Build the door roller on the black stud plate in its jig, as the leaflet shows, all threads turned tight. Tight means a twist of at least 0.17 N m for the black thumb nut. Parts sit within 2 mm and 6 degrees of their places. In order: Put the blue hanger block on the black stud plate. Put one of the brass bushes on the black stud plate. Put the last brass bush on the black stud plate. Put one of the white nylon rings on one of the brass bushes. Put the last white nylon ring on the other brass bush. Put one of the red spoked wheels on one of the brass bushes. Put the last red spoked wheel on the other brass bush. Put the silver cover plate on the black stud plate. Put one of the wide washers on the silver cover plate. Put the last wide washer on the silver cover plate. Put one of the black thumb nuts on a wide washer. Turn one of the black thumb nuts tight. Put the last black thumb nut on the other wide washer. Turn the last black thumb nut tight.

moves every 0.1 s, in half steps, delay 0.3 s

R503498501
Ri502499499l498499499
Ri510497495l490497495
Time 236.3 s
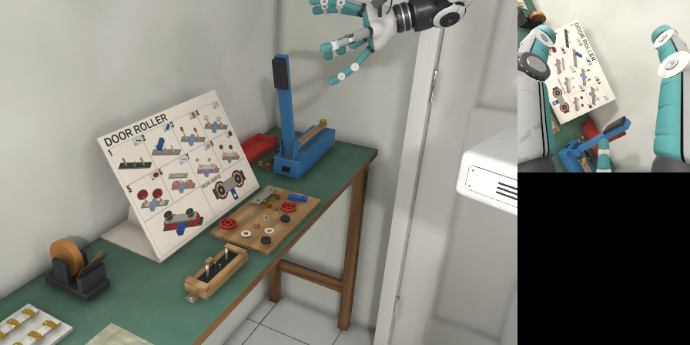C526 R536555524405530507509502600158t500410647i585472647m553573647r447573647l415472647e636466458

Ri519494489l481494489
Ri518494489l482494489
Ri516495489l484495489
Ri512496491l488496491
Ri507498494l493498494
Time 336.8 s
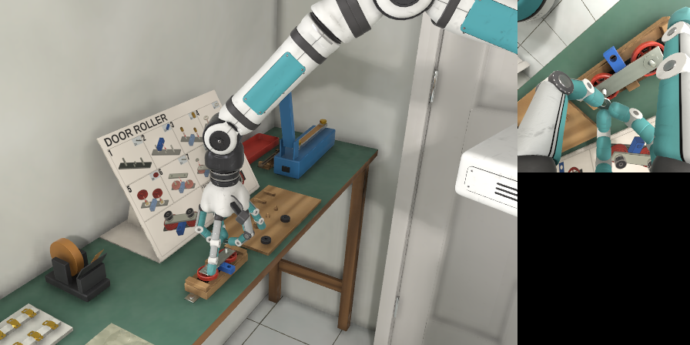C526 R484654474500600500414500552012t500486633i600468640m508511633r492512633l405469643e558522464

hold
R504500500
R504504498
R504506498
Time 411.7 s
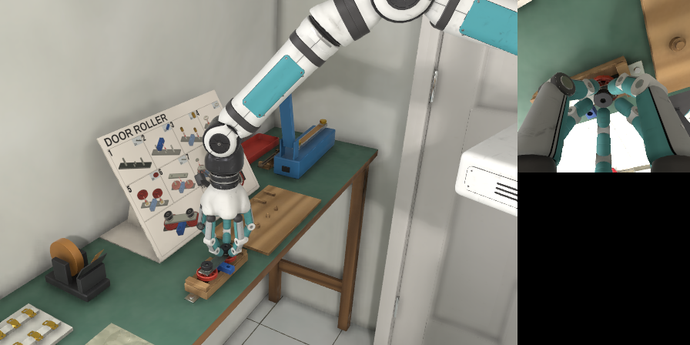C526 R484655474500600500595500468026t500479647i521493647m513517647r488517647l480493647e558522464

R504498500500550500500t500502499i498501499m499499499r501498499l502500499
R503498501500574500500t500505497i494503496m496495497r504494496l507501496
R503500501500592500500t500509495i490505493m493492494r506490493l511503493
R503498501500600500500t500510495i487505492m492490493r508488492l514503492
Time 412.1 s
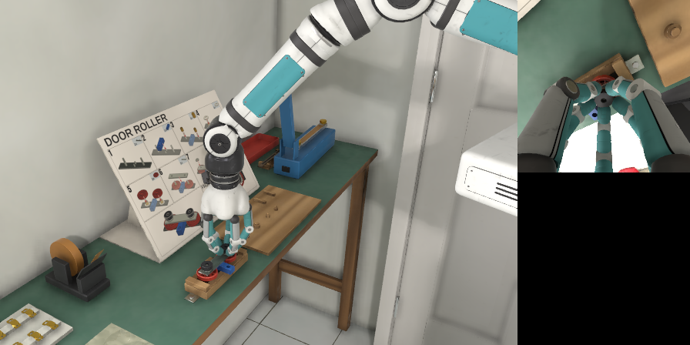C526 R484655474500600500584500445021t500481647i517494648m511515648r490515648l482495648e558522464

R502498499500602500500l513503493
R502496499498602501500
R502496499498602501500r507489493
R503498501500602500500i488506493
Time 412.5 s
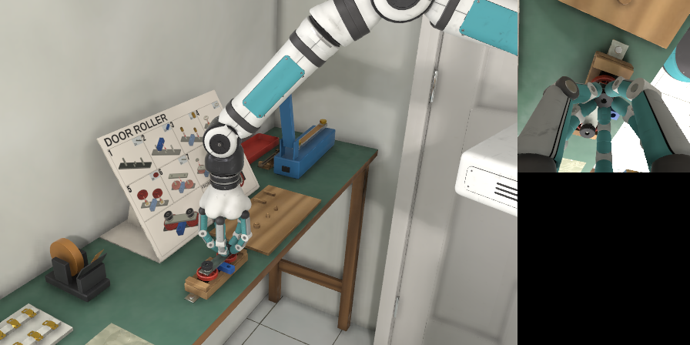C526 R484655474500600500526500403019t500483646i516494647m510514646r491514647l483495646e558522464

R503498501500602500500
R502496499500604500500
R502496499500604500500
R502498499500602500500
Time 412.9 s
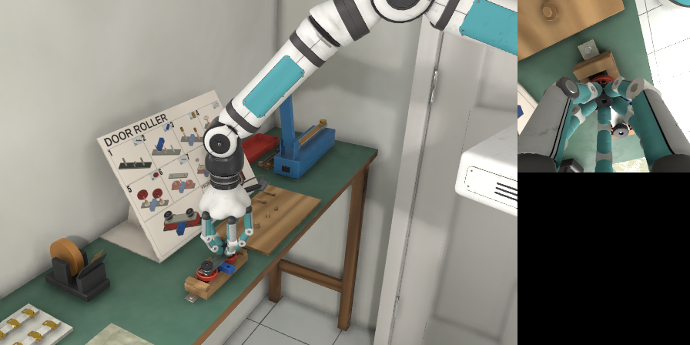C526 R484655474500600500452500412019t500483646i516494647m510514646r491514647l483495646e558522464

R504498500500602500500
R504496500500602500500r506488493l513501494
R502496499500602500500
R502498499500602500500
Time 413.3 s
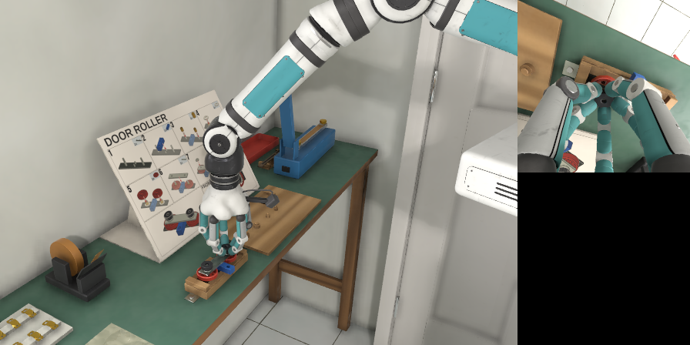C526 R484655474500600500404500471019t500483646i516494647m510514646r491514647l483495646e558522464

R502498499500602500500
R503498501501602502500
R503498501501602502500
R503496501498602501500
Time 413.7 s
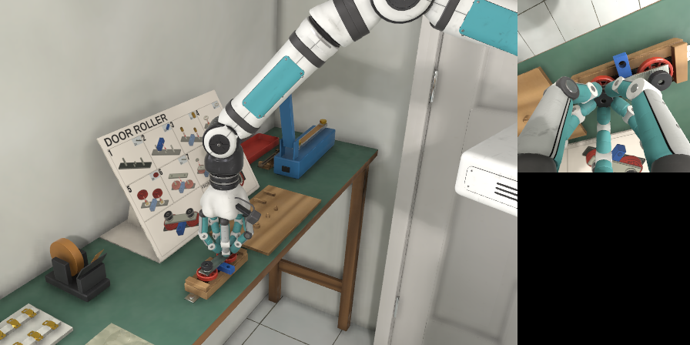C526 R484655474500600500411500546019t500483647i516494647m510514646r490513647l483494647e558522464

R503498501498604501500
R502498499500604500500
R504498498500602500500
R502498499501602502500
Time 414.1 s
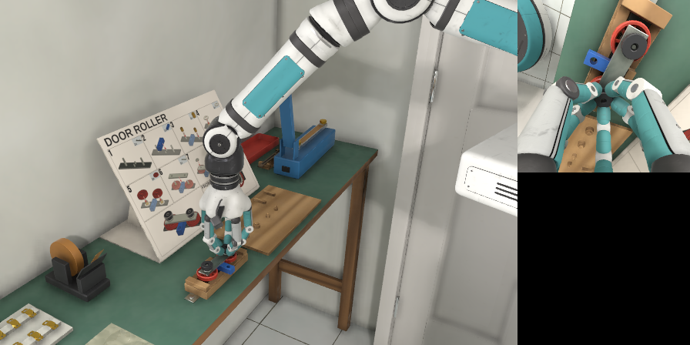C526 R484655474500600500468500595019t500483647i516494647m510514646r490513647l483494647e558522464

R502498499501602502500m494490494l513503493
R502498499500602500500
R503498501500602500500
R503498501500602500500
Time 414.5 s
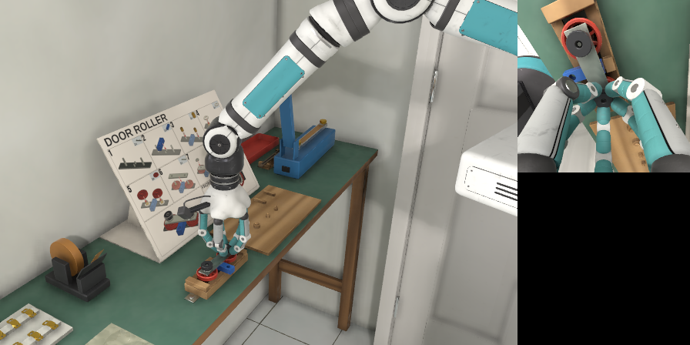C526 R484655474500600500543500590019t500483647i516494647m510514646r490513647l483494647e558522464

R502498499500602500500
R502498499501602502500
R504498498501576502500
R504498500500534500500
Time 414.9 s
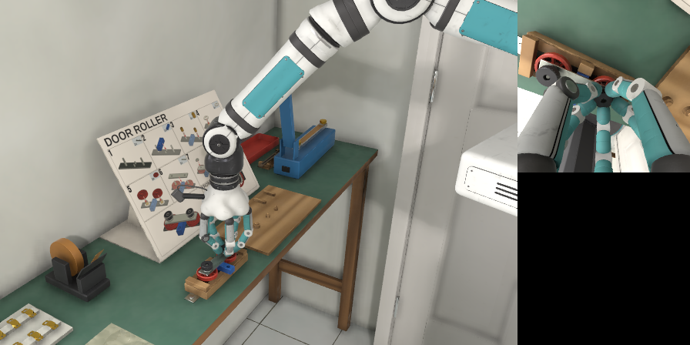C526 R484655474500600500590500544019t500483647i516494647m510514646r490513647l483495647e558522464

R503498501500508500500
hold
Rt500508496i489504494m494491495r508490493
R502498499500498500500t500504498i495502497m497496498r504495497l506501497
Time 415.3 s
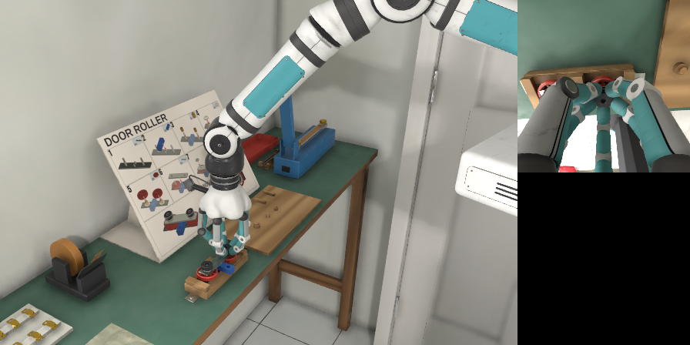C526 R484655474500600500600500501019t500483647i516494647m510514646r490513647l483495647e558522464

R502498499500494500500t500499500i500501500m500499500r499500500l500500501
R503498501500484500500i501500500m500500499r499500500l499500500
R503498501500472500500t500499500m500500499r499500500
R502498499500448500500m501501499r500501499l499500499
R502498499500418500500t500499500i501499500
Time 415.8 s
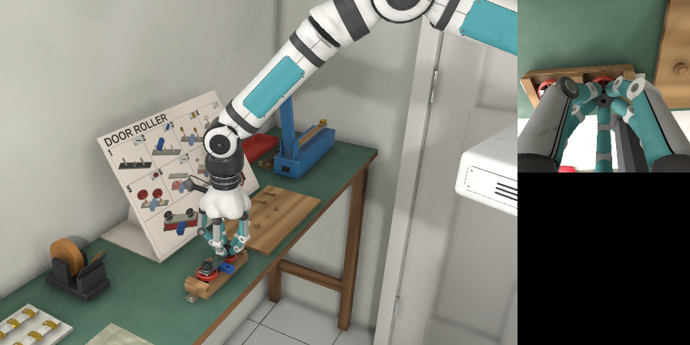C526 R484655474500600500600500503020t500482647i517494647m511515647r490514647l483495647e558522464

R503498501500400500500t500496499i504498499m503503500r499504499l496499499
R504496500500396500500i504498499r498504500l497499500
R504496498500396500500t500498500r498503500l497499500
R502498499500394500500
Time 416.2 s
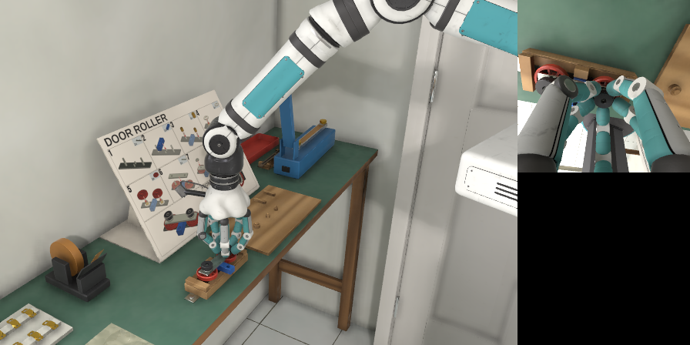C526 R484655474500600500587500550023t500480647i519494647m511516646r488515647l481494647e558522464

R503498501500394500500
R503498501500396500500i500501500
R502496499498396501500
R502496499500396500500
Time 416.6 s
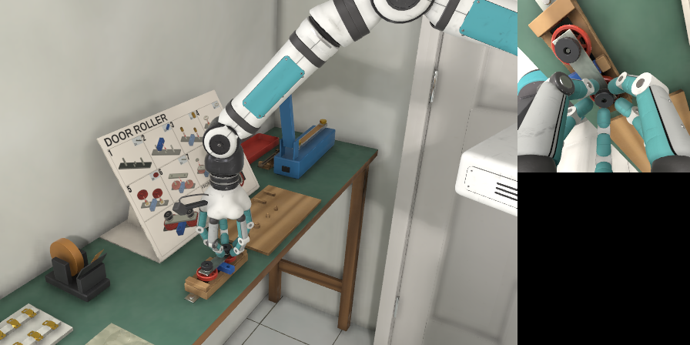C526 R484655474500600500525500597030t500477647i522492646m514518646r486519647l478493646e558522464

R503498501500396500500
R504498498500394500500
R503498501500394500500
R503496501500396500500
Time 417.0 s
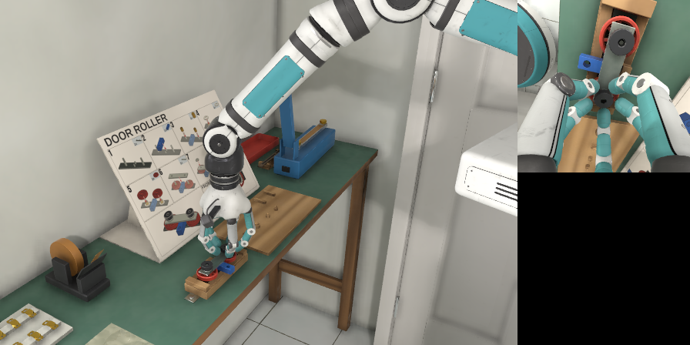C526 R484655474500600500450500586030t500477647i522493646m514519646r486519647l478493647e558522464

R503498501500396500500
R502498499500396500500
R502498499500396500500
R504496498500396500500
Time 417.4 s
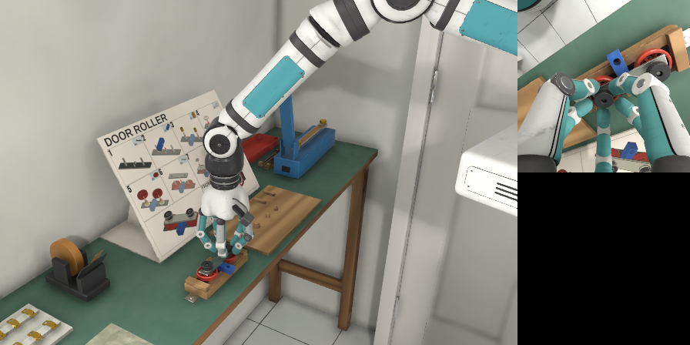C526 R484655474500600500406500534030t500477647i522493646m514519646r486519647l478493647e558522464

R504498498500394500500
R502498499500394500500
R503498501500396500500
R503496501501396502500
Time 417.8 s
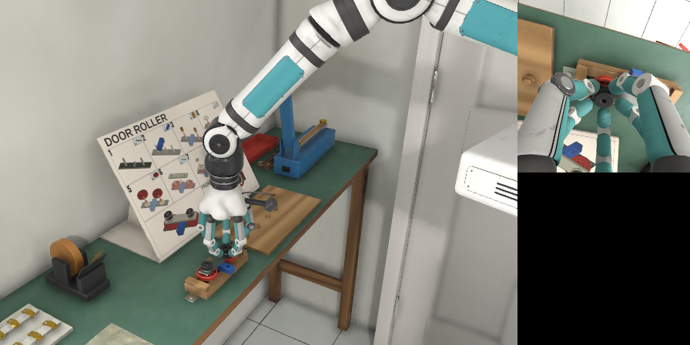C526 R484655474500600500409500458030t500477647i522493646m514519646r486519647l478493647e558522464

R503496501501396502500
R502496499500396500500
R502498499500396500500
R504498498500394500500
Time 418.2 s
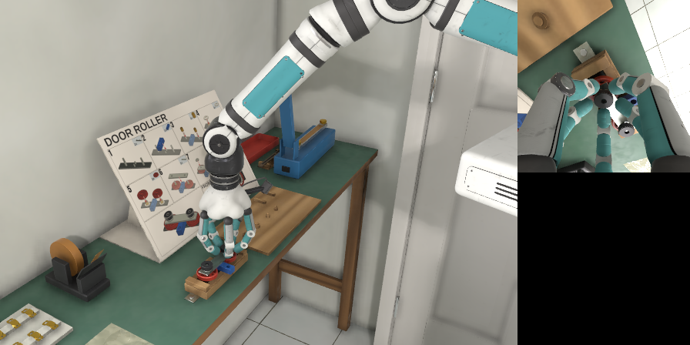C526 R484655474500600500466500406030t500477647i522493646m514519646r486519647l478493647e558522464

R504498500500394500500
R503498501500396500500
R503498501501396502500
R502498499501408502500
